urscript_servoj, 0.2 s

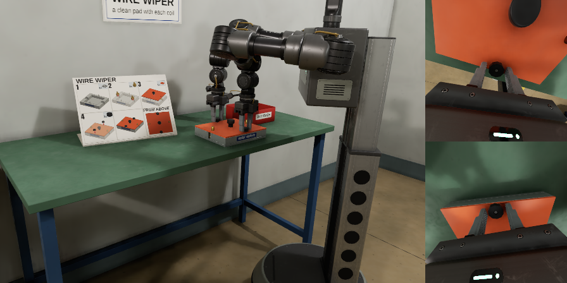R joints 102 22 -123 106 -60 4 27, 498 -188 67, 0 0 -100, -59 -81 0, 41. L joints 96 -12 -109 107 -69 0 -8, 354 -54 67, 0 0 -100, -59 -81 0, 41. Torso joints 782. Base. Camera 290 1439 481, 13 -94 -31, -99 -15 2
servoj([1.7849, 0.3843, -2.1520, 1.8450, -1.0434, 0.0657, 0.4798]) # right
rq_move(160) # right
servoj([1.6713, -0.2119, -1.8957, 1.8761, -1.2093, -0.0066, -0.1323]) # left
rq_move(160) # left
set_torso([0.782])
set_base([0.000, 0.000, 0.0000])

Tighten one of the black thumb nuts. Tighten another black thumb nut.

servoj([1.8159, 0.3655, -2.2137, 1.8528, -0.9812, 0.0758, -0.0797]) # right
servoj([1.6420, -0.2048, -1.8670, 1.8698, -1.2516, -0.0218, 0.4334]) # left
set_torso([0.783])
